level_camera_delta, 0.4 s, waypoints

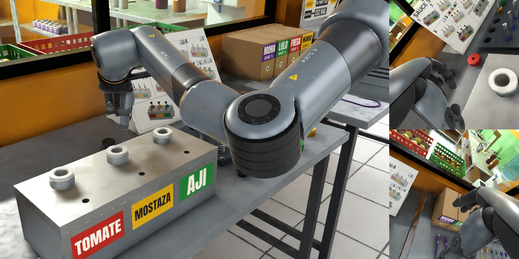R 348 76 1351, 0 100 -1, -49 1 87, 96, tips 17 -13 122, 29 106 123, 6 107 125, -18 107 121. L -150 377 814, 0 100 -1, 20 -1 -98, 14, tips 17 -25 108, 26 -68 109, 6 -43 75, -13 -40 66. Base. Camera 543, 1 43 90, 100 -3 0

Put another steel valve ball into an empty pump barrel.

R500500500500500500500r500500500 L588513622501509500501t500501500i500500500m500500500r500500500 B500500500
